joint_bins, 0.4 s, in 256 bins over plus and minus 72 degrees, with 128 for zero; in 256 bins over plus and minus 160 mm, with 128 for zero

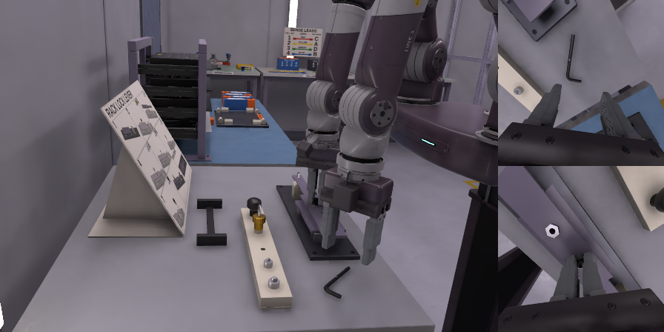R joints -31 27 36 103 1 14 148, 339 -17 66, -1 0 -100, 89 -46 -1, 12. L joints 12 27 26 116 1 11 30, 362 254 92, 0 0 -100, -69 73 0, 60. Torso joints 801. Base. Camera 603 834 419, -12 -94 -31, -99 11 5

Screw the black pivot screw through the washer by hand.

127 128 128 128 126 128 153 0 128 128 128 128 128 128 128 162 128 128 128 128
